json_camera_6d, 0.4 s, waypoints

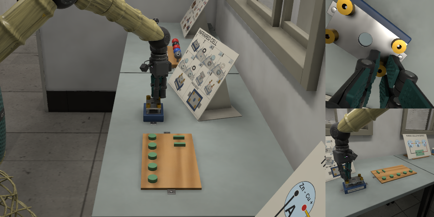R -17 -61 1637, -1 90 43, -36 -40 84, 12. Camera 728, 2 -90 -43
{"arm": {"position": [-0.017, -0.061, 1.637], "rotation": [-0.934, 0.140, -0.327, -0.356, -0.403, 0.843], "gripper": 0.012}}

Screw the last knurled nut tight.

{"arm": {"position": [-0.018, -0.062, 1.637], "rotation": [-0.975, 0.083, -0.207, -0.223, -0.422, 0.879], "gripper": 0.000}}
